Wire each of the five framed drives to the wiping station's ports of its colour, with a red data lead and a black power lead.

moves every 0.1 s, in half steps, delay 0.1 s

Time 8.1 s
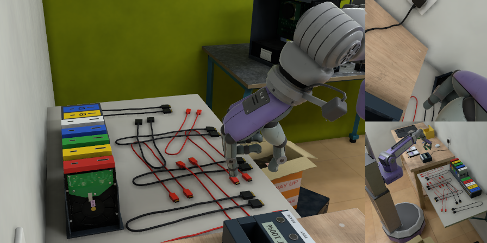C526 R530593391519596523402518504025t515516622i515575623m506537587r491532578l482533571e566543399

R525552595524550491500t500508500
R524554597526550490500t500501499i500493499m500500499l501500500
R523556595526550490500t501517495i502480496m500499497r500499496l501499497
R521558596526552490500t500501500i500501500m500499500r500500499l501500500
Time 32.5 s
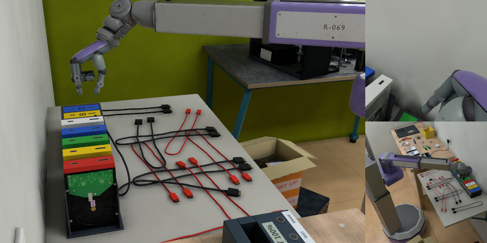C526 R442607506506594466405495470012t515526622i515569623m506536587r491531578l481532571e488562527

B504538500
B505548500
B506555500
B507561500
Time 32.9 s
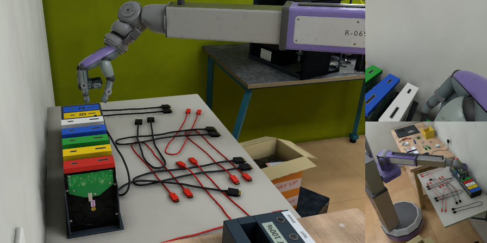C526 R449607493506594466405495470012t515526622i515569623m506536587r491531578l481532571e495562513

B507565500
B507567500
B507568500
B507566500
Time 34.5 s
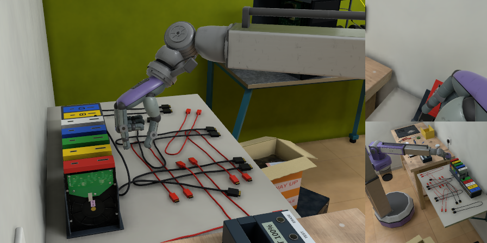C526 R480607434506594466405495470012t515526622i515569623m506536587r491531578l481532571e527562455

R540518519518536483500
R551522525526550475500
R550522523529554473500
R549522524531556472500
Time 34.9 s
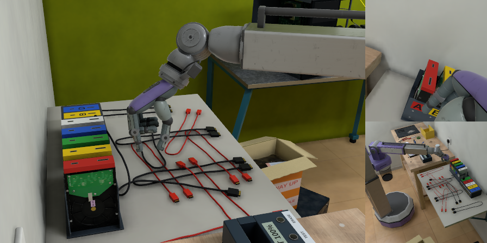C526 R488611439511596475401510494012t515526622i515569623m506536587r491531578l481532571e533560450

R549522524531556472500
R549522525530556470500
R549524525530558470500
R548526526530558470500
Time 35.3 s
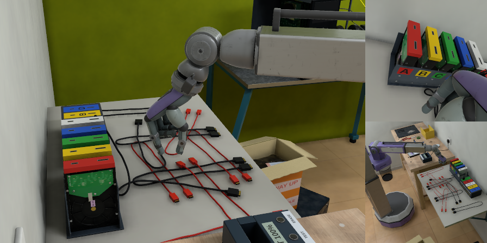C526 R496615443521597486408524530012t515526622i515569623m506536587r491531578l481532571e537559439

R548528526530556470500
R550530527530556470500
R550532527530556470500
R549532530530556470500
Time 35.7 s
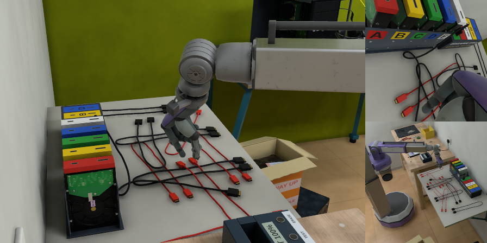C526 R506621449536593494432530567012t515526622i515569623m506536587r491531578l481532571e535563431

R549534530532558469500
R549538530532558469500
R551542529529556469500
R550546532528556469500
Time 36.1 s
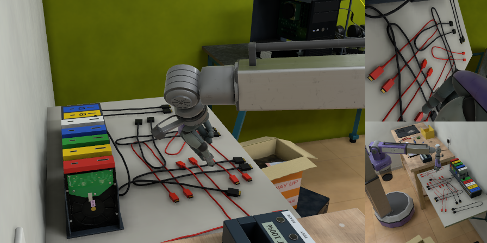C526 R518629455553585495474522594012t515526622i515569623m506536587r491531578l481532571e527573429

R550552532528556471500
R547558529526548475500
R540562523517534481500
R527558516510520489500
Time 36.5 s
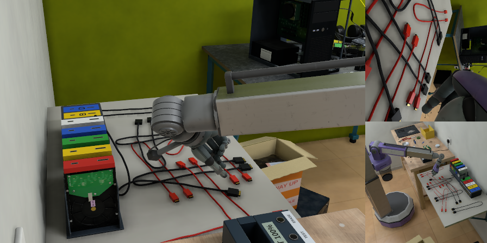C526 R527637460563577489508509599012t515526622i515569623m506536587r491531578l481532571e520589434

R517548508
R508528503
R503510501
hold
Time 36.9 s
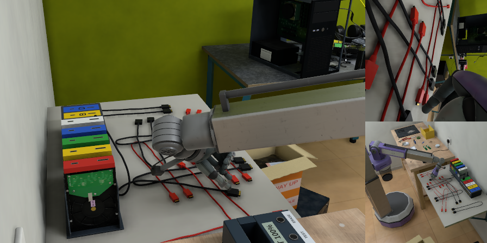C526 R531647462566574486517503599012t515526622i515569623m506536587r491531578l481532571e520600437

hold
hold
R510504498499502503500t500498499i500502500
R518512496499504507500
R522516496501504511500t500498500i500502500
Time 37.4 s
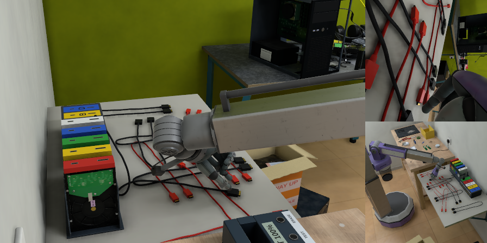C526 R532648462565574485517504598013t515525622i515569623m506536587r491531578l481532571e520600437

R521516497501504511500
R514518498
R506520499
R503516501
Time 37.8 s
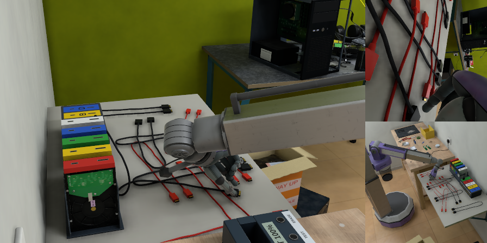C526 R535652461561578484519505598015t515524622i515571623m506536587r491531578l481532571e525601437

R500510500
R498502501
R494498501
R492498502
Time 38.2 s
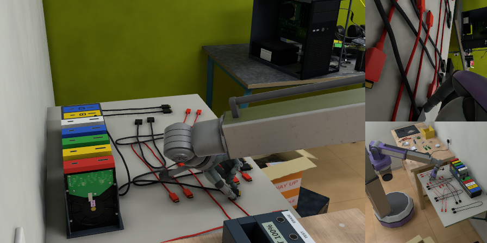C526 R534653462561578484519505598015t515524622i515571623m506536587r491531578l481532571e525603437

R492500502
R494502501
R497506499
hold
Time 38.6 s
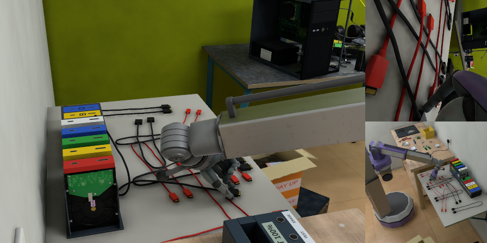C526 R533654462561578484519505598015t515524622i515571623m506536587r491531578l481532571e524603437

hold
Rt500505500i500497500
Rt500506500i500496500
Rt501506500i501495500
Rt500505500i501493500
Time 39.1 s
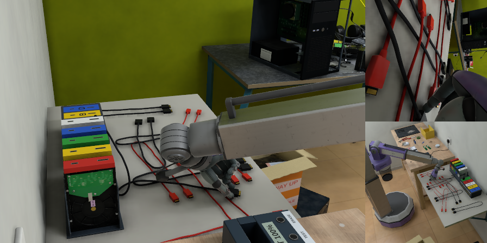C526 R533654462561578485519504598011t514528622i515570623m506536587r491531578l481532571e523604437

R500504500t500505500i501492499
Rt501505499
Rt501505499
Rt501503499i501495500
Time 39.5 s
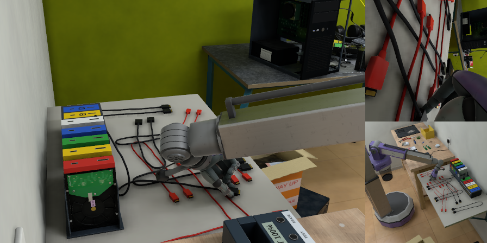C526 R533654462561578485519504598006t514531622i515569623m506536587r491531578l481532571e523604437

Rt501509497i501489498m500499497r501499497l501500498
Rt502514495i502483497m500498496r501499496l502499496
Rt502514495i503482496m500498496
Rm500498496r500499496l502500496
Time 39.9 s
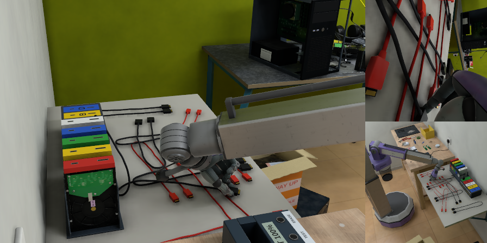C526 R533654462561578485519504598003t515534621i515568623m506535584r492530576l482531568e523604437

R501500497m500498496r500499496l502500496
R501494497m500499496r500499496l502500496
R503484496m500499496r500499496l501499496
R504474498t501512496i502486497m500499496r500499496l500499496
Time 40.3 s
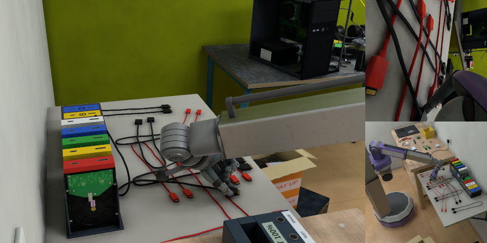C526 R533653462561578485519505598002t515534622i516567623m507533579r492529572l484531563e523603437

R502464499t501507498i501491499m500499496r500499496
R500456500t500506498i500492499m500499496r500499496l500500498
R500460500m500500497r500500497l500501499
R502476499i501492499l500501500
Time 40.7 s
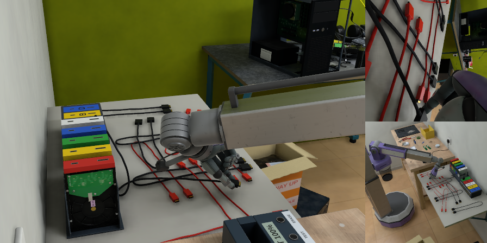C526 R533646462561578484519505598002t515532622i515567623m507532575r492528568l483530559e524598437

Rt501508498i501493499l500501501
hold
hold
hold
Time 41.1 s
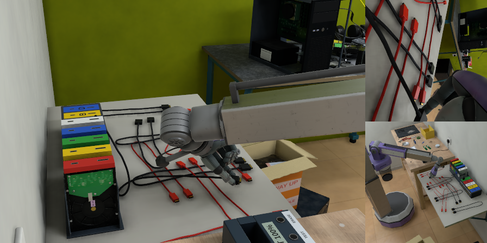C526 R533644462561578484519505598003t515532622i515566623m507533573r492528567l483531559e524595437

hold
R501500502
hold
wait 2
R494472492497496504500t501509497r499501498l501500501
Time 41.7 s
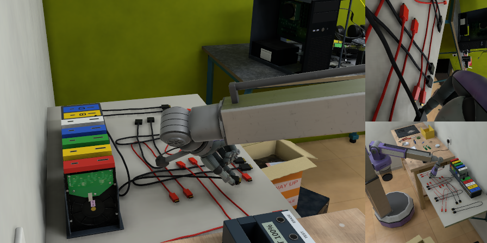C526 R533645462561578484519505598003t515532622i515566623m507533573r492528567l483531559e524596437

R484446481494490507500t501510497i501493499
R473432466485476516500m500500499l501500500
R465436459475460523500i501492499r500500497
R458440453471450527500
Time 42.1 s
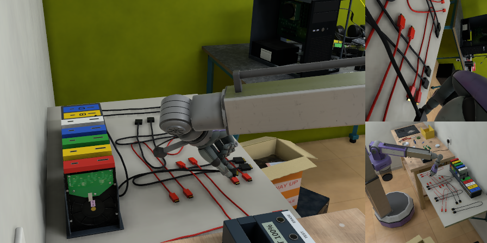C526 R530637459558580485511510599003t515532622i515566623m507533573r492529567l483531559e525587434

R457446452469448528500t501511496i501490498m500500498l501500500
R457452452468450531500t502513496i502488498l500500499
R457456452468450531500t502515495i502486497m500500498
R455456451468448531500t502516494i502484496r500500498
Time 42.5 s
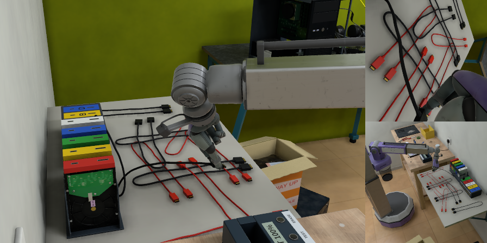C526 R522628451549586486479527594002t515532622i515567623m507533572r492529565l483531558e532571428

R455458451468448531500t502517493i502482496l501500500
R453460451466448531500t502518493i503481496
R453462451466448531500
R454464453468448531500
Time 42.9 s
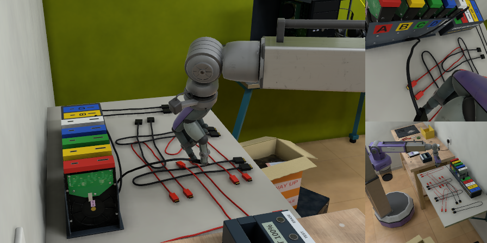C526 R511619440535592481439538570001t515533622i515567623m507533570r492529564l483531557e538561428

R453464451468448531500
R453464451466448531500
R453464451466448531500
R451466452466448531500
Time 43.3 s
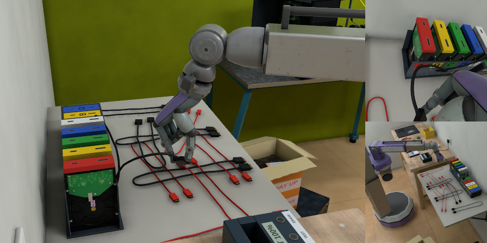C526 R501612430525593473413534535002t515532622i516566623m507533570r492529564l483531557e539556432

R451468452465448530500
R451468452465448530500
R451468452467450529500
R450468450471456527500
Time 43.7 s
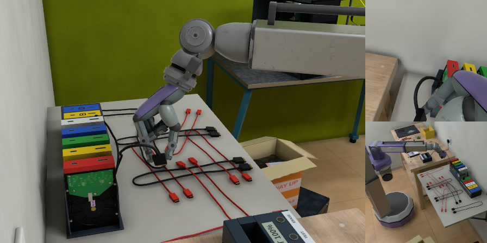C526 R492606421519590462402521500002t515532622i516566623m507533570r492529564l483531557e533556439

R451470452475464523500
R469478468484478514500
R487490486492490506500
Rt502517494i502484496m500500499
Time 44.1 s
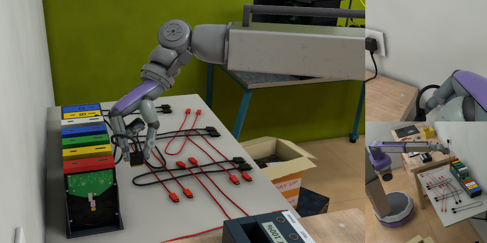C526 R482600411517586451405502469002t515532622i516565623m507533570r492529564l483531557e524558441

Rt501512497i501489498
Rt501510497i500491498
Rm500500501
Rl501500501 B500498500
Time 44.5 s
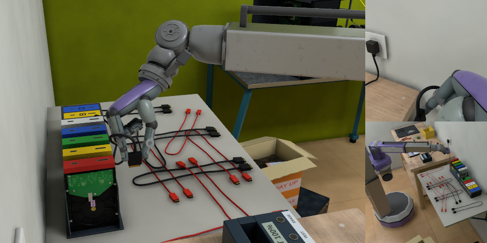C526 R482600411517585450405501468003t515531622i516565623m507533570r492529564l483531557e523558442

B499489500
B498476500
B496461500
B495450500
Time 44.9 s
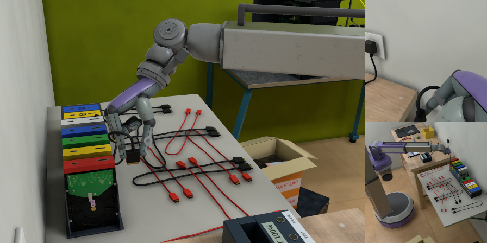C526 R480600414517585451405500469003t515531622i515565623m507533571r492529564l483531557e521558446

B494442500
B494440500
B494439500
B495443500
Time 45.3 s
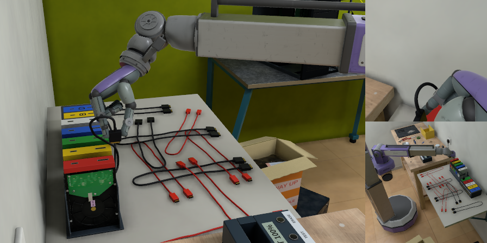C526 R470600432517585450405501469003t515531622i515565623m507533571r492529564l483531557e510558466

B496451500
B496462500
R505496496 B497475500
hold
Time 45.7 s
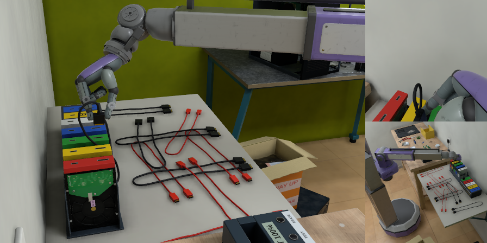C526 R458600454517585450405501469003t515531622i515565623m507533571r492529564l483531557e499558485

hold
hold
hold
hold
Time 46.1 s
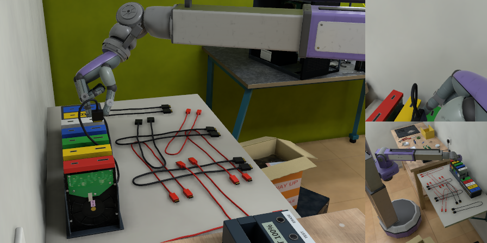C526 R457600456517585450405501468003t515531622i515565623m507533571r492529564l483531557e498558487

hold
hold
R502514499
R502530499
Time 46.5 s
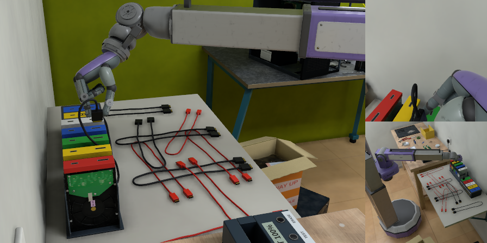C526 R457600456517585450405501469003t515531622i515565623m507533571r492529564l483531557e498558487

R502538499
R502532499
R501518502
hold
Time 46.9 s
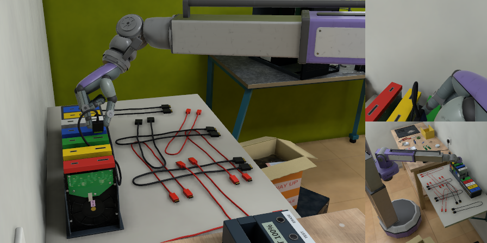C526 R457607456517585450405501469003t515531622i515565623m507533571r492529564l483531557e498564487

hold
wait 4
R504496498
hold
hold
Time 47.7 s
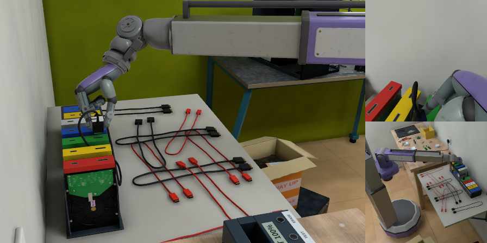C526 R457607456517585450405501469003t515531622i515565623m507533571r492529564l483531557e498565487

hold
R500506500497502499500
R498514501495502498500
R498514501
R500510500
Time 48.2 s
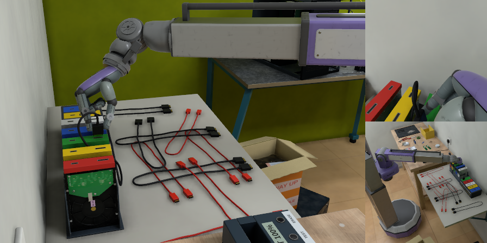C526 R457608456517584449405501469003t515531622i515565623m507533571r492529564l483531557e498566488

R502506499
R501506502503500501500
R501504502511500504500t500512496i501490498
R499504503520500506500t500514496i502488498
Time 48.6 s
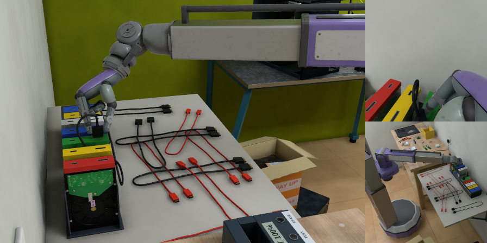C526 R456610457517584449405501469003t516531622i515565623m507533571r492529564l483531557e498568488

R501502502526500508500t500515495i502486497
R502502504527500510500t500516494i503484496m500500499
R501504502t500518494i503482496
R500504500508500503500t500519493i503480495
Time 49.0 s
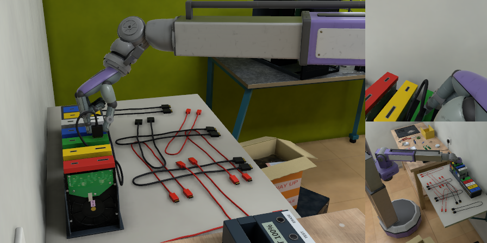C526 R456610457512592463405500469002t517532622i516566623m507533570r492529564l483531557e500564483

hold
hold
R500506500503502501500t501524490i503475492m500500501
Rt503537480i506461483m500500502l500500502
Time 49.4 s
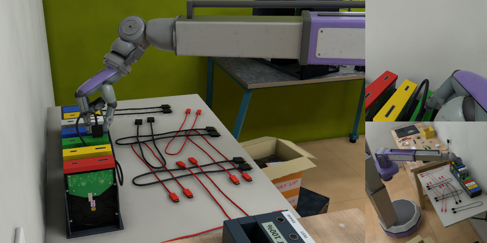C526 R456610457512592464405500469002t517532622i517566623m507533570r492529564l483531557e500564482

R502506499500502500500t505544472i507453475m500500501l500500501
R502508499500502500500
R503508501t506544472m500500499l501500500
R504510503i509452474
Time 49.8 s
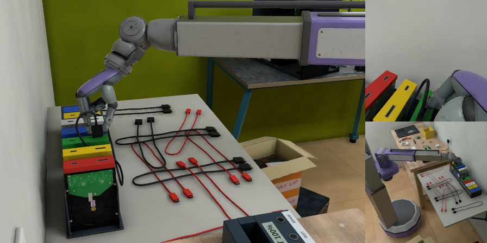C526 R456610457511593464404500471000t516534621i516566623m507533571r492529564l483531557e501564482

Rt506541474
R500512500
R496512497t505540475i510449473
R492514497
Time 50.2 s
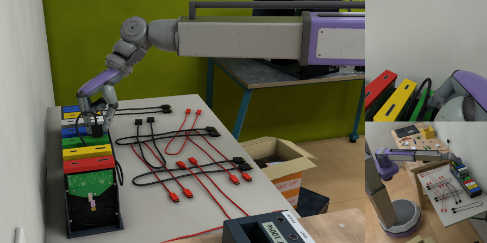C526 R457611458511593464404500471000t517535621i516567623m507533570r492529564l483531557e501564482

hold
R494516496t506542473i510451475
R498518496
R501518497
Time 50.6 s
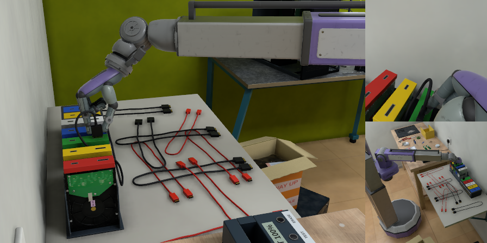C526 R456611458511593464404500471000t517535621i515567623m507533570r492529564l483531557e500564482

hold
R497518499
R495520498
R491520495
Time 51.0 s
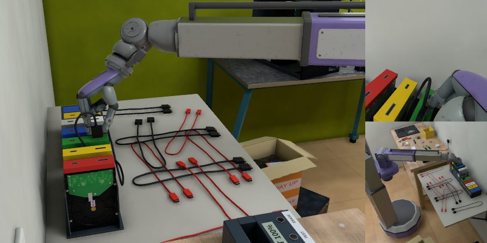C526 R457611458511593464404500471000t518536621i515567623m507533570r492529564l483531557e501565482

hold
R493522494
R496524495
R498524496
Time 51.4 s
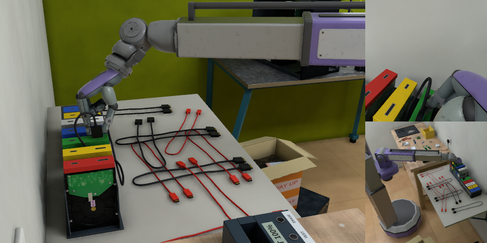C526 R456611458511593464404500471000t518535621i515567623m507533570r492529564l483531557e500565482

R496524497
R496526495
hold
hold
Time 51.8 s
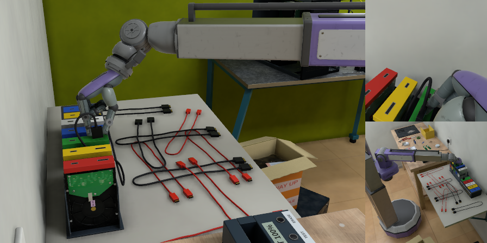C526 R456612458511593464404500471000t518535621i515567623m507533570r492529564l483531557e500566482

hold
R496520495
R496522497502500499500
hold
R498522496
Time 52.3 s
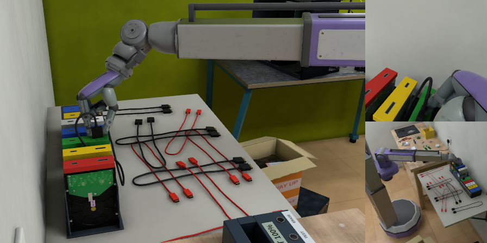C526 R457612458511593464404500471000t518535621i515567623m507533570r492529564l483531557e500566482

R496522495
R491524495
hold
R493524494
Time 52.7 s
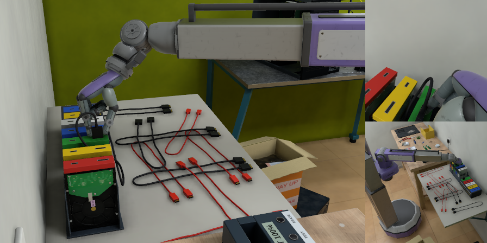C526 R456612458511593464404500470000t518535621i515567623m507533570r492529564l483531557e500566482

R497526495
R499526494
R500526496
hold
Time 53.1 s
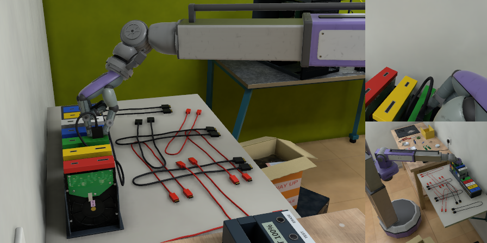C526 R457613458511593464404500470000t519535621i515567623m507533570r492529564l483531557e501566482

R497526495
R495526494
hold
hold
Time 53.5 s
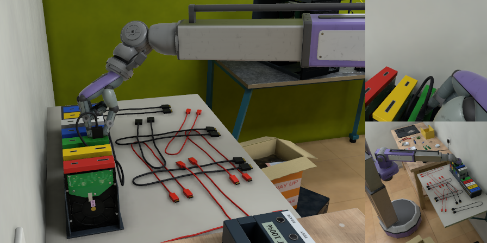C526 R457613458511593464404499471000t519535621i515567623m507533570r492529564l483531557e501567482

R496516495t502534481i507462484
R498508496t500512495i502486497
R499504498t500499500i500501500r500500501
R499502498r500500501
R500500500i500501500r500500499
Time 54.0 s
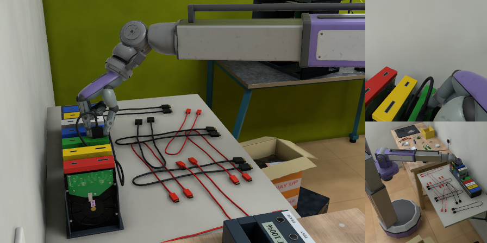C526 R456613458511593464404500471001t519533621i515566623m507533570r492529564l483531557e501566482

R502496499t500501500i500501500r500500499
R502494499t500499499i500503500
Rt499494499i500506500m500500504r500500503l500500503
Rt498492500m500500507r499499505l499500505
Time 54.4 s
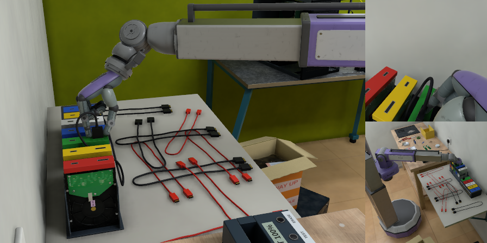C526 R456612458511593465404501471005t519531622i515569623m507533570r493529565l483531557e501566482

Rt497494501i500502500m500502511r499501509l499501510
R500494500i500499500m500502507l500501506
R501488502t498500500i500498500m500501505
R500476504t499501500i500497500m499501503r500501503l500501502
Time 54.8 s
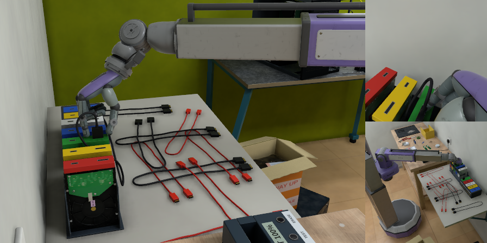C526 R456612458511593465404501471015t516524622i515573623m507534580r492529573l482531565e501565482

R499466507m499501503r500501503l500501502
R497450512500498500500m500501503r500502503l500501505
R498440514m500501503
R499456512m500501503l500500503
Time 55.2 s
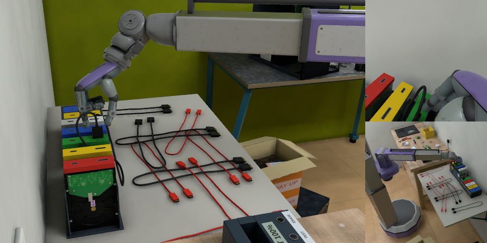C526 R456607459511593465404500471013t515525622i515571623m506535583r492530576l482532567e500560483

Rm500501502
hold
hold
R502498499
